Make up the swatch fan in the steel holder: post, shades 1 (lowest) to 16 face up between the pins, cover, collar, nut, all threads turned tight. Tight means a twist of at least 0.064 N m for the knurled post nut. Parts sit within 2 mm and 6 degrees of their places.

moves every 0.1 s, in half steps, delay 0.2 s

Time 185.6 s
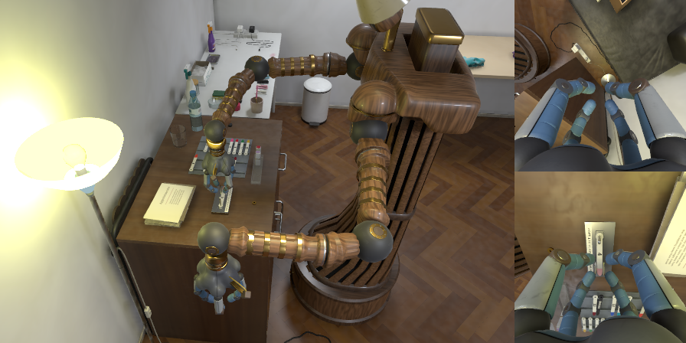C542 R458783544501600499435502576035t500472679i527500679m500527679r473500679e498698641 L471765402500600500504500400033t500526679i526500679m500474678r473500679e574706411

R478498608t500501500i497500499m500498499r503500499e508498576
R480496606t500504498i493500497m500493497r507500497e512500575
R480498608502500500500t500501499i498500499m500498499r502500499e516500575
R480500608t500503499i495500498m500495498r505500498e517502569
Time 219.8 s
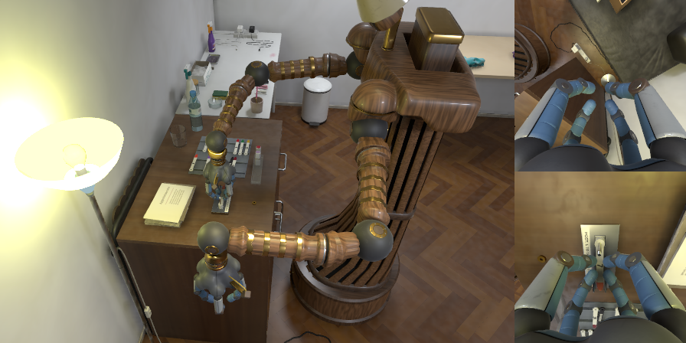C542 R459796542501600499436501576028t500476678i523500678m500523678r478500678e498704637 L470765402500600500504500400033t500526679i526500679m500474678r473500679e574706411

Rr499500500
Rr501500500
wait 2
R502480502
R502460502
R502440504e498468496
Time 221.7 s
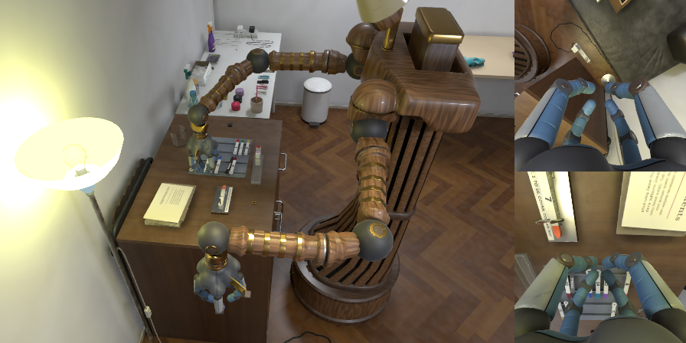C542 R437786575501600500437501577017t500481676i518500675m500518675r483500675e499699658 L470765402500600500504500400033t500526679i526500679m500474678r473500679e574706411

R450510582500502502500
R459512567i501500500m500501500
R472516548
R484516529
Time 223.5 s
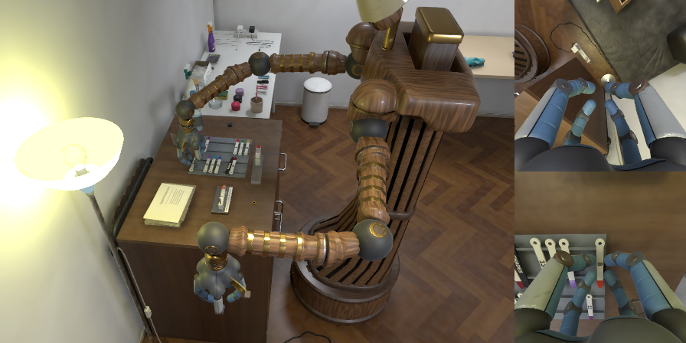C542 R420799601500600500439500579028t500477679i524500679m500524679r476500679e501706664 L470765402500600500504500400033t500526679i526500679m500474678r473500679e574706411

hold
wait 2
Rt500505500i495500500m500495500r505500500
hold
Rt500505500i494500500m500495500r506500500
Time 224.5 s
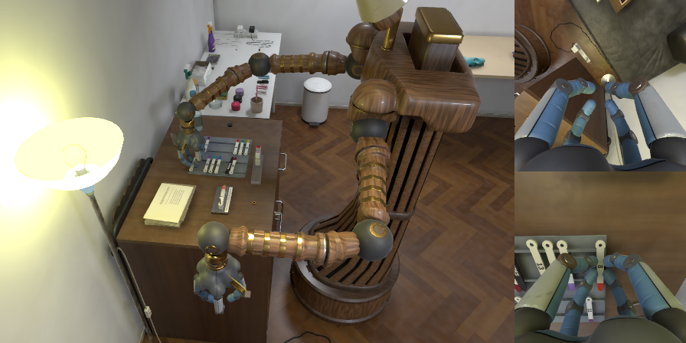C542 R420800601500600500439500579019t500481679i519501679m500519679r481500679e501707665 L470765402500600500504500400033t500526679i526500679m500474678r473500679e574706411

Rt500504498i494499497m499494497
Rt500504498i494499497r506501497
hold
hold
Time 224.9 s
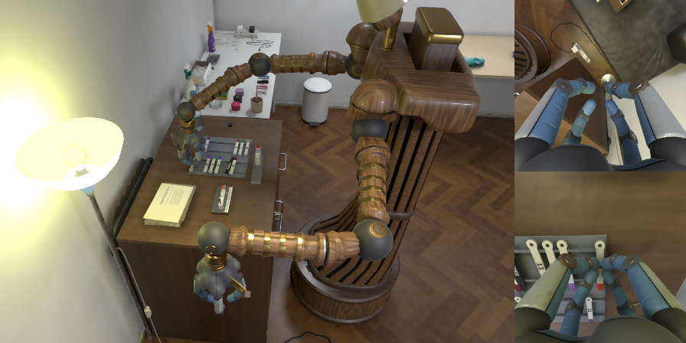C542 R420800601500600500439500579012t500485677i516501677m501516677r484499677e501707665 L470765402500600500504500400033t500526679i526500679m500474678r473500679e574706411

hold
R502488502
R502474502
R502454502
R504438500e493468492
R509426491e498460496
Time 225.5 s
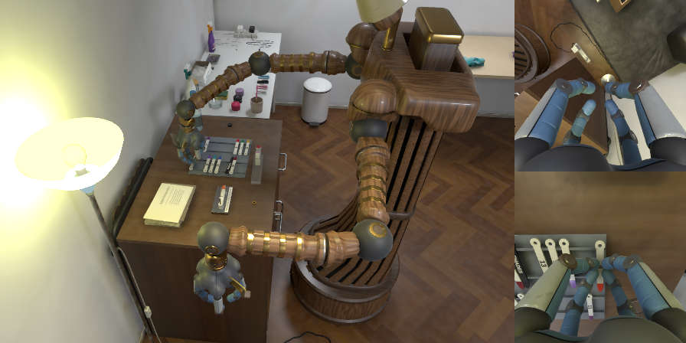C542 R420795601499600500439500579012t500485677i516501677m501516677r484499677e501704666 L470765402500600500504500400033t500526679i526500679m500474678r473500679e574706411

R520426476e495460490
R538444451500498498500
R553466428
R562484415498498498500
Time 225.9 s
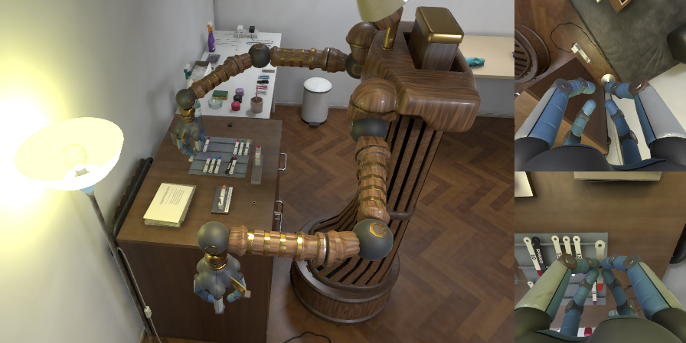C542 R423782598499600500439499579012t500485677i516501677m501516677r484499677e501697667 L470765402500600500504500400033t500526679i526500679m500474678r473500679e574705411

R564494415e491498465
R564498415e493498456
R564498415500498498500e492502450
R564498415498498498500e492506448
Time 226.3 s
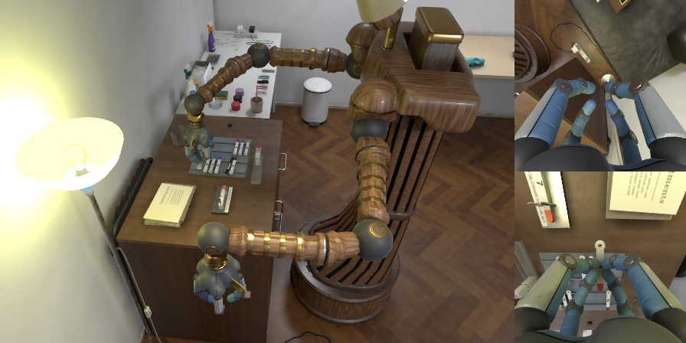C542 R436779579500600500437500578012t500485677i516501677m501516677r484499677e500694662 L470765402500600500504500400033t500526679i526500679m500474678r473500679e574706411

R564500415e494506446
R564500415498498500500e493506442
R560498419e495504440
R549500436498498498500e496506450
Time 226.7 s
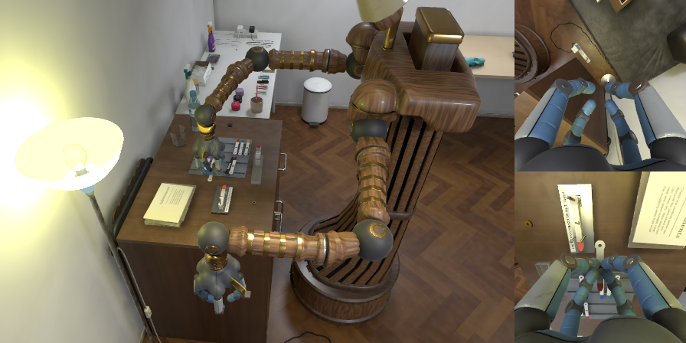C542 R449779559501600499437501577012t500485677i516501677m501516677r484499677e499694653 L470765402500600500504500400033t500526679i526500679m500474678r473500679e574706411

R535504455
R522506474
R513506487
R508504495
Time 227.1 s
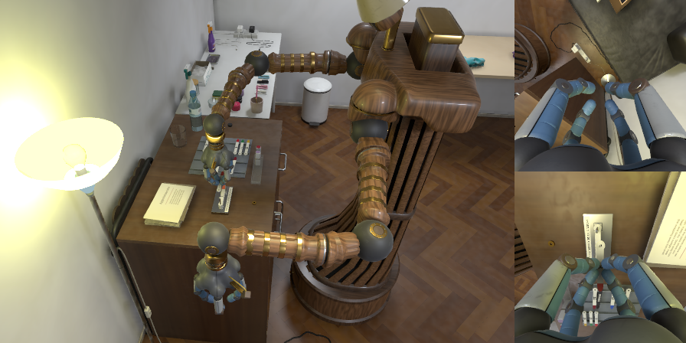C542 R459780545501600499436502577012t500485677i516501677m501516677r484499677e498695642 L470765402500600500504500400033t500526679i526500679m500474678r473500679e574706411

hold
hold
R502498502
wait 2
R501506490
R500514480502500502500
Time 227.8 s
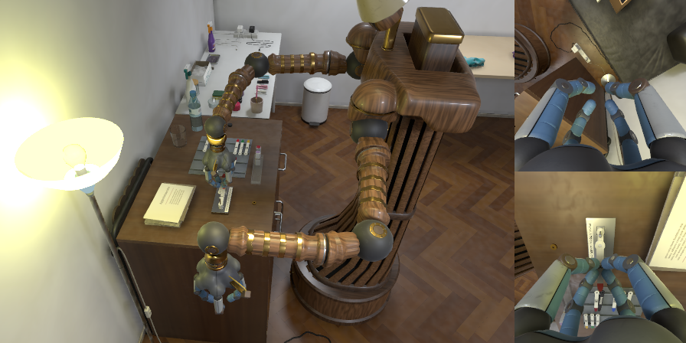C542 R459781544501600498436502577012t500485677i516501677m501516677r484499677e498696642 L470765402500600500504500400033t500526679i526500679m500474678r473500679e574706411

R503514486
R504508496
R502508502
R502512504
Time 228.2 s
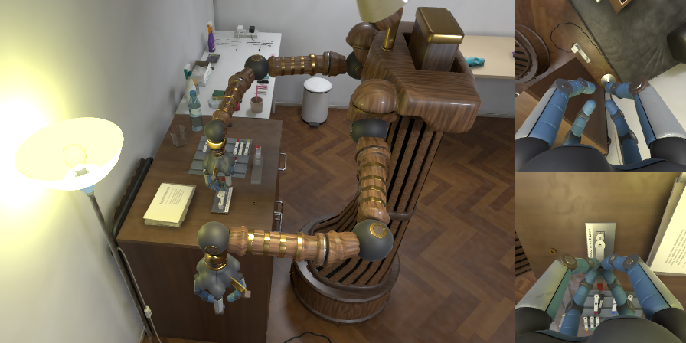C542 R459783541501600499436501577012t500485677i516501677m501516677r484499677e498697638 L470765402500600500504500400033t500526679i526500679m500474678r473500679e574706411

R502516504
R502518502
R502526502e501514488
R502536502e501516484
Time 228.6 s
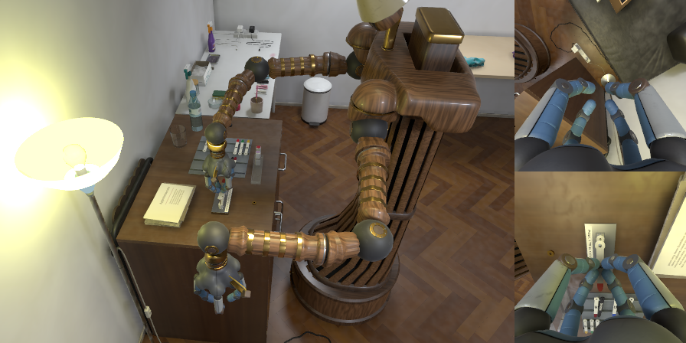C542 R459786541501600499436501577012t500485677i516501677m501516677r484499677e498699638 L470765402500600500504500400033t500526679i526500679m500474678r473500679e574706411

R502532502
R502522502t500502499
R502510502t500499500i498499499m499499499r502501499
Rt500493502i506499501m499506501r495501501
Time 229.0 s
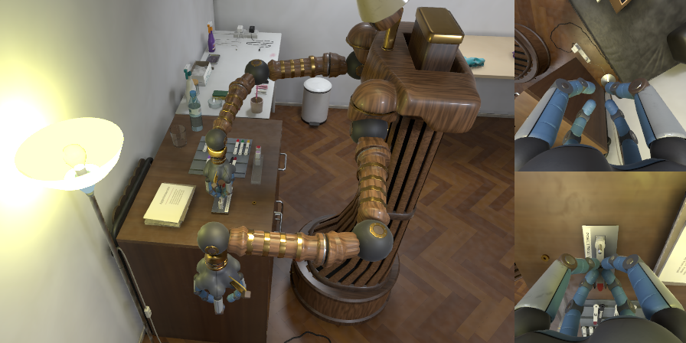C542 R459793541501600499436501577012t500485677i516501677m501516677r484499677e498702637 L470765402500600500504500400033t500526679i526500679m500474678r473500679e574706411

Rt500489502i511499502m499511502r490501502
Rt500489502i512499502m499511502r489501502
Ri507500501
Rt500498500
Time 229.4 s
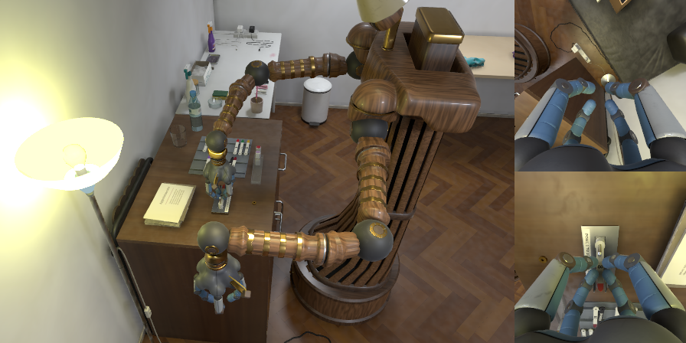C542 R459795541501600499436501577023t500478678i521500678m500521678r480500678e498703636 L470765402500600500504500400033t500526679i526500679m500474678r473500679e574706411

Rr499500500
hold
hold
R502480502
R502460502
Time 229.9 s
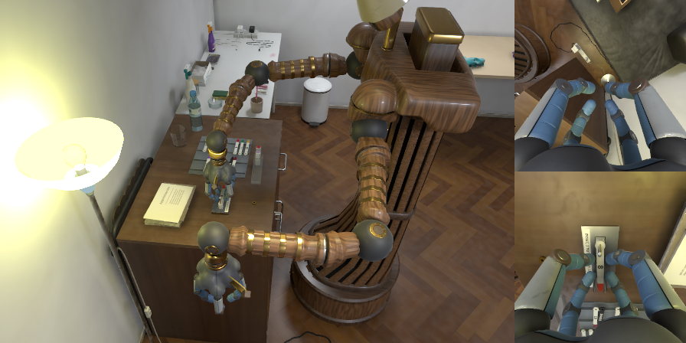C542 R459795541501600499436501577035t500473679i527500679m500528679r473500679e498703636 L470765402500600500504500400033t500526679i526500679m500474678r473500679e574706411

R502442502
R505436508e498466500
R507460534e498476522
R509490561t500503500i497500500m500498500r503500500e500492552
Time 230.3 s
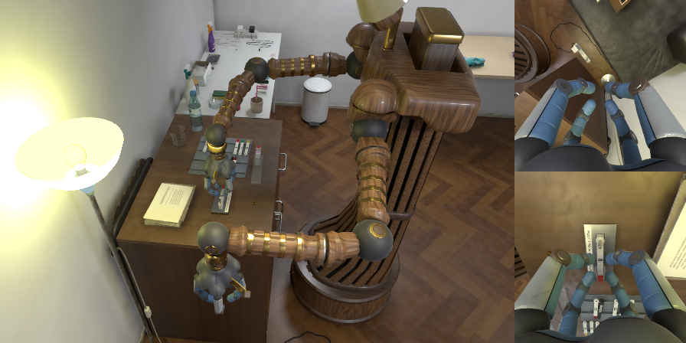C542 R459786541501600499436501577035t500473679i527500679m500528679r473500679e498699638 L470765402500600500504500400033t500526679i526500679m500474678r473500679e574706411

R511504585t500508500i492500500m500492500r508500500e501498570
R512504597t500512500i488500500m500488500r512500500e506498582
R512506601t500512500i488500500m500488500r512500500e509500584
R514506599502502500500t500503499i496500498m500496498r504500498
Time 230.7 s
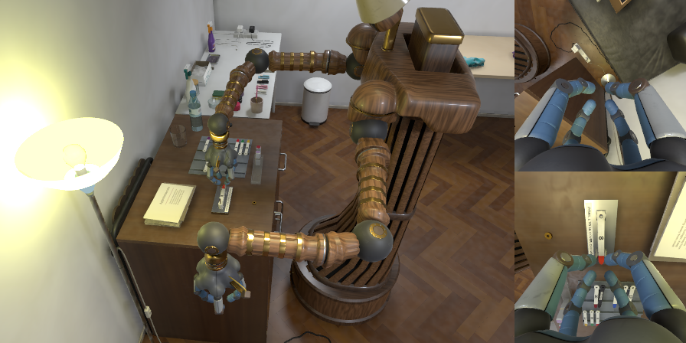C542 R461783556500600499436501577026t500478679i523500679m500523679r477500679e498695650 L470765402500600500504500400033t500526679i526500679m500474678r473500679e574706411

R514506599t500506497i491500495m500491495r509500495
R512506599t500501500i499500500m500499500r501500500e520502581
R512506599t500503499i496500499m500497499r504500499e524498578
R512504599i498500500m500498500e530496580
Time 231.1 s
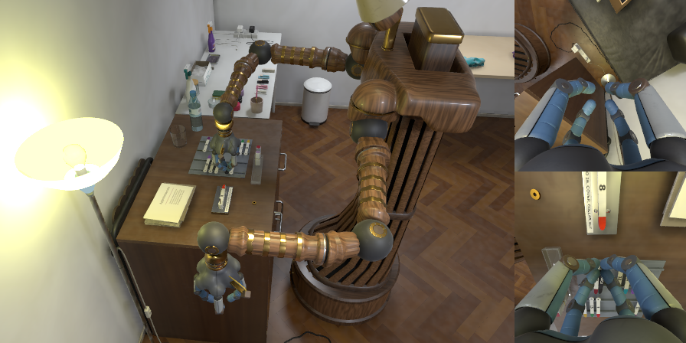C542 R463785577500600500436500577006t500487677i513500677m500513676r487500677e502695670 L470765402500600500504500400033t500526679i526500679m500474678r473500679e574706411

R512506601t500505498i493500497m500494497r507500497e532498576
R512506599t500501499i498500499m500498499r502500499e536498575
R512506599500502500500t500501499e538500571
R514506599t500500501i501500502m500501502r499500502e542500569
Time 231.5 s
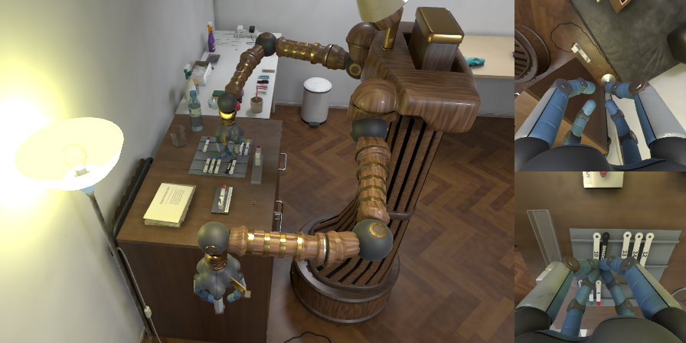C542 R466787600500600500436500577005t500488678i512500677m500512677r489500677e509694690 L470765402500600500504500400033t500526679i526500679m500474678r473500679e574706411

R514508599t500501500i499500500m499500500r501500500e543500567
R513510595t500502499i497500498m500497498r503500498e543500559
R510510579t500501500i499500500m500499500r501500500e536496545
R509516558i500500501m500499501r500500501e524510530
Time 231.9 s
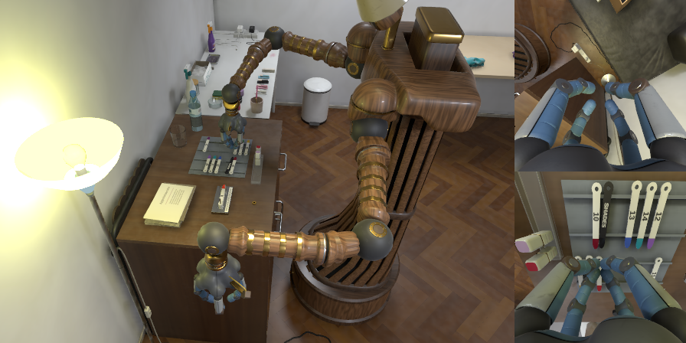C542 R468788621500600499437500578007t500487679i512500678m500513678r488500678e520693707 L470764402500600500504500400033t500526679i526500679m500474678r473500679e574706411

R503512536502502500500e511508513
R504516520
R505514510
hold
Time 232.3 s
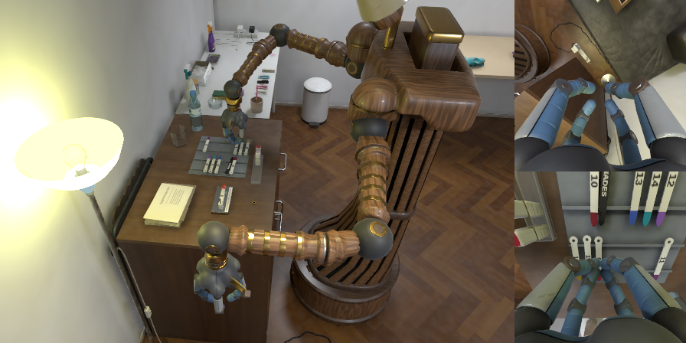C542 R470792632500600500437500578007t500487679i513500679m500513679r487500679e527693715 L470765402500600500504500400033t500526679i526500679m500474678r473500679e574705411

hold
hold
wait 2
R504516500
R506530500
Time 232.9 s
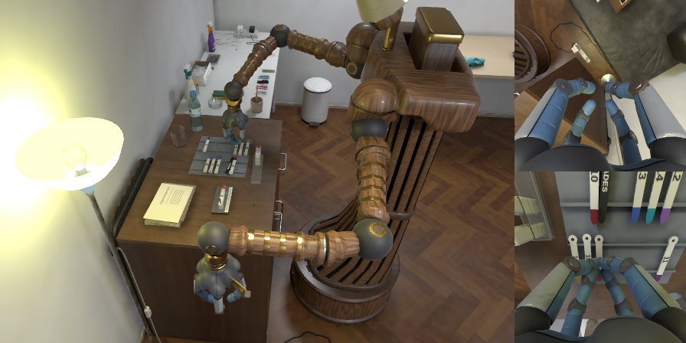C542 R470793633500600500438500578007t500487679i513500679m500513679r487500679e527694716 L470765402500600500504500400033t500526679i526500679m500474678r473500679e574706411

R506528502
R502518502
R500508502
R496502502
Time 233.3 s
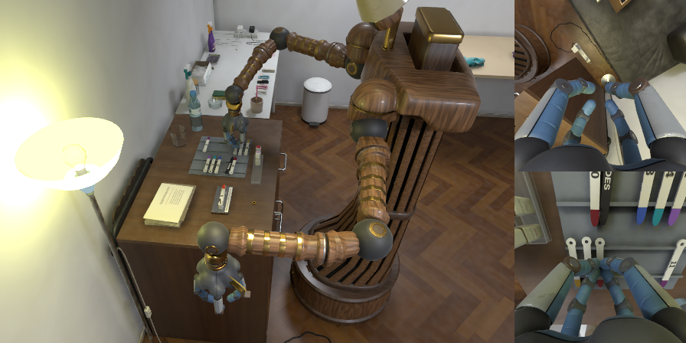C542 R470798633500600500438500578007t500487679i513500679m500513679r487500679e527697715 L470765402500600500504500400033t500526679i526500679m500474678r473500679e574706411

R494500502
R494500502
R496494502
R500488502t500498500i502500500m500502500r498500500e498492498
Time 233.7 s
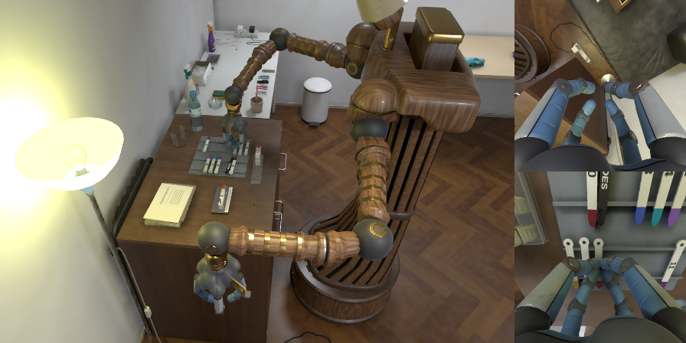C542 R469799633500600500437500578006t500487679i513500679m500513679r487500679e526698715 L470765402500600500504500400033t500526679i526500679m500474678r473500679e574706411

R504480502t500492500i508500500m500507500r492500500e498486498
R508476501t500490500i510500500m500509500r490500500e500488500
R506482502i508500500m500508500e498490500
hold
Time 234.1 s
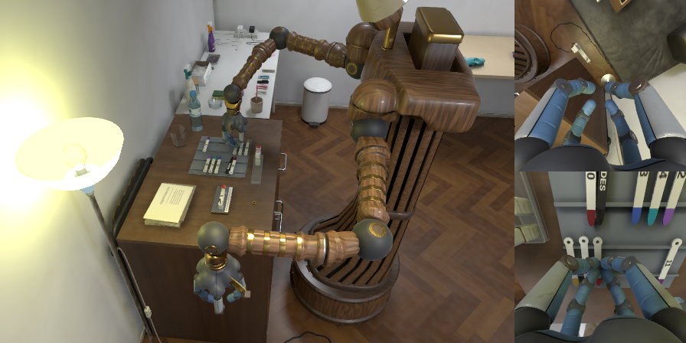C542 R469796633500600500438500578015t500482679i517500679m500517679r483500679e526697715 L470765402500600500504500400033t500526679i526500679m500474678r473500679e574706411

Rr498500500
hold
hold
hold
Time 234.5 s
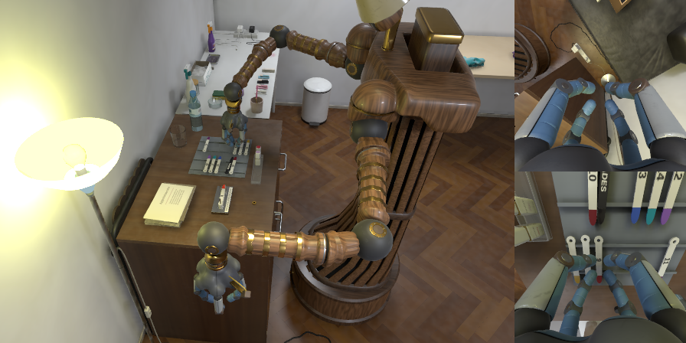C542 R469794633500600500438500578027t500477679i523500679m500523679r477500679e527695715 L470765402500600500504500400033t500526679i526500679m500474678r473500679e574706411

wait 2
R504510500498498500500
R506520500
R504520502
R502514502
R502512502
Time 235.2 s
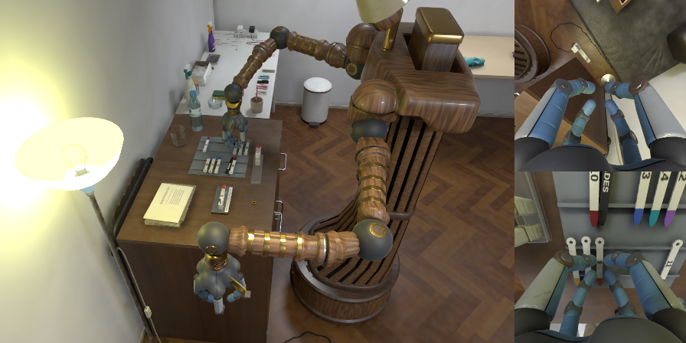C542 R470797632500600499437500578027t500477679i523500679m500523679r477500679e527697715 L470765402500600500504500400033t500526679i526500679m500474678r473500679e574706411

R502508502
R502510502
R504512504t500499500
Rt500504501i495500500m500495500r505499500
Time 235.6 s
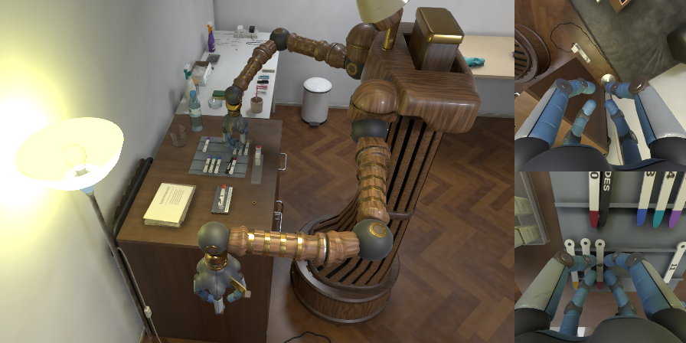C542 R470799632500600499437501577026t500478678i523500679m500523679r477500679e527699715 L471765402500600500504500400033t500526679i526500679m500474678r473500679e574706411

R502510504t500503501
Rt500503501i494500500m500494500r504499500
Rt500505500i497500500m500497500
Rt500502499i496500498m500496498r504501498
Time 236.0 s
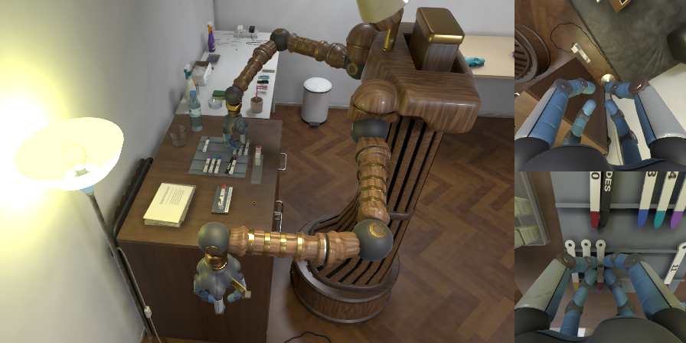C542 R470800632500600499437501578018t500482679i519500679m500519679r481500679e527700715 L470765402500600500504500400033t500526679i526500679m500474678r473500679e574706411

Rt500504497i492500495m500492495r508501496
hold
Rt500505497i492499496m499492496r508500496
Rt500505498i493499497m499493497
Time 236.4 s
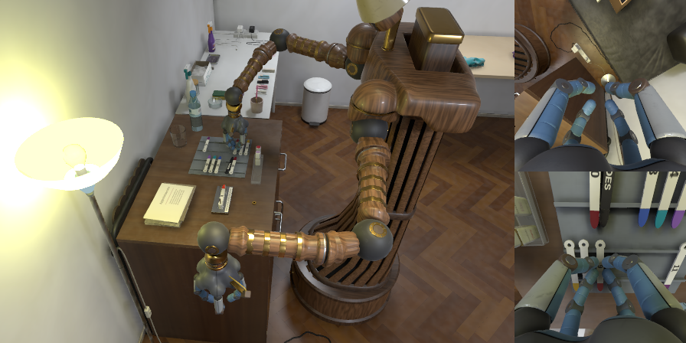C542 R470800632500600499437500578015t500483679i517501679m501517678r483500678e527699715 L470765402500600500504500400033t500526679i526500679m500474678r473500679e574706411

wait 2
R502490502
R502476502
R502456502e498472498
R504440500e498462498 Le494500502
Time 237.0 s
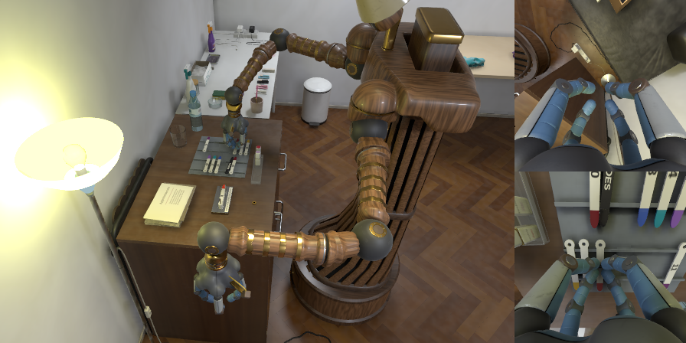C542 R470798632500600500437500578010t500485677i515502678m501515677r484498678e527698716 L470765402500600500504500400033t500526679i526500679m500474678r473500679e574706411

R501428490e496462494
R498428474e487462483
R496444444500498498500e467474458
R492462418e451488438
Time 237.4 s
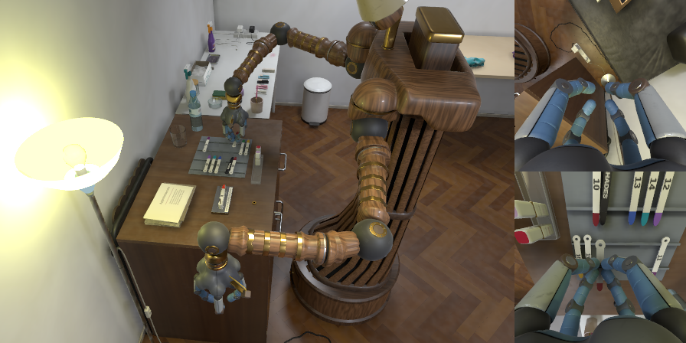C542 R470786631500600499437500578010t500485678i515502678m501515677r484498678e527691716 L471765402500600500504500400033t500526679i526500679m500474678r473500679e574706411

R491482404e444502424
R490494400e446506420
R492500400e449508418
R492500400e453512415
